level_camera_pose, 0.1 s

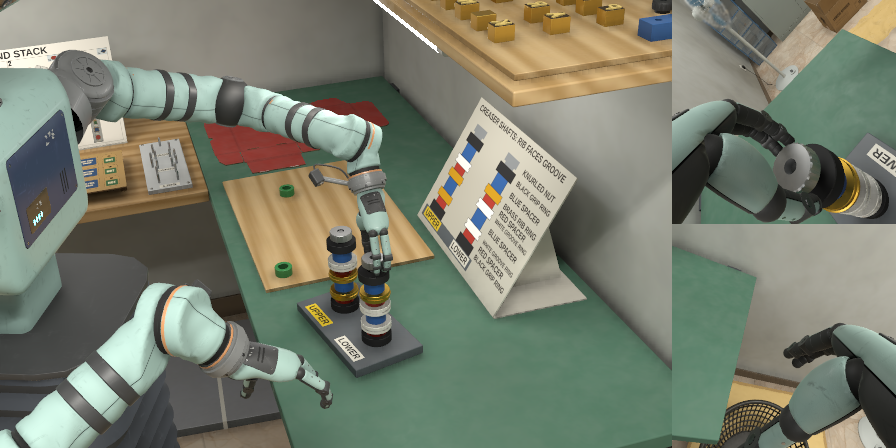R -105 708 842, 4 94 34, 99 0 -12, 81, tips 13 -10 103, 18 89 104, 3 90 105. L 19 778 1264, 0 100 2, -33 -2 94, 46, tips 13 -10 104, 20 -69 106, 6 -68 106. Base. Camera 1765, -3 49 87, 100 6 0
R474677461504594534599500488081t500500500i500500500m500500500 L505695566500600502467498594046t500500500i500500500m500500500 B500500500

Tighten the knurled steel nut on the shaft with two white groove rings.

L505695566500600500430500572046
